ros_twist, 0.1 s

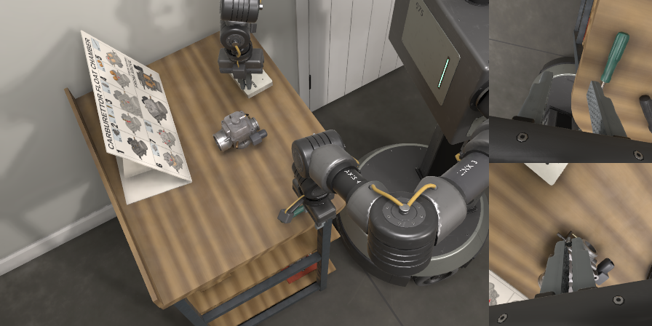R 520 -202 924, -1 0 -100, -92 38 1, 6. L 469 208 889, 0 0 -100, 22 -98 0, 40. Base. Camera 623 654 1989, -3 -50 -86, -96 26 -12

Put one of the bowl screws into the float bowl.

right_twist: {linear: {x: 0.147, y: 0.217, z: -0.019}, angular: {x: -0.01, y: -0.03, z: -0.31}}
right_gripper: {position: 0.000}
left_twist: {linear: {x: 0.000, y: 0.000, z: 0.000}, angular: {x: 0.00, y: 0.00, z: 0.00}}
left_gripper: {position: 0.040}
cmd_vel: {linear: {x: 0.000, y: 0.000}, angular: {z: 0.00}}
